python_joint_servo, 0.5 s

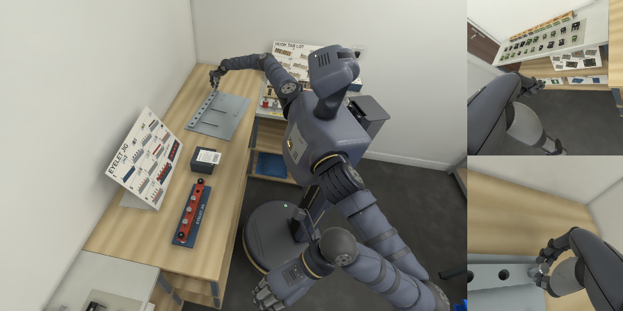R joints 64 90 -98 47 100 -30 23, 332 -862 70, 0 0 -100, 50 -87 0, 14, tips 15 32 124, 24 59 126, 6 62 125, -10 42 56, -22 42 51. L joints 126 111 -89 136 -98 94 -144, 328 442 316, 0 0 -100, -97 -26 0, 96, tips 15 12 123, 21 -106 124, 4 -106 125, -13 -107 122, -28 -104 102. Torso joints 699. Base. Camera 475 560 990, -13 -64 -76, -98 17 2
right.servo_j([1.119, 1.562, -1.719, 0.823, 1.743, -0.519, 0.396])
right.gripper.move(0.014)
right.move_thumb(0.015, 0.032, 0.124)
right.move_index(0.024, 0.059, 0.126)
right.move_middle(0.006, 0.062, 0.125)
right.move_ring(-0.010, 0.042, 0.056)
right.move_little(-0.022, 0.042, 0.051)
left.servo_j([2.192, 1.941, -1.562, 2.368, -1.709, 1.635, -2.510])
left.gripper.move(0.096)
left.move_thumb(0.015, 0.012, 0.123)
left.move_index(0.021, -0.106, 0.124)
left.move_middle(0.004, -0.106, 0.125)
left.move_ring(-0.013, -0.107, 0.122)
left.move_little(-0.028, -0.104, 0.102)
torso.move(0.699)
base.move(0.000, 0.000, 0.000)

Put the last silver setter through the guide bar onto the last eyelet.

right.servo_j([1.203, 1.684, -1.561, 1.013, 1.485, -0.698, 0.515])
right.gripper.move(0.000)
right.move_thumb(0.018, 0.052, 0.118)
right.move_index(0.022, 0.048, 0.122)
right.move_middle(0.006, 0.052, 0.121)
right.move_ring(-0.011, 0.043, 0.055)
right.move_little(-0.021, 0.042, 0.051)
left.servo_j([2.192, 1.943, -1.562, 2.368, -1.709, 1.634, -2.512])
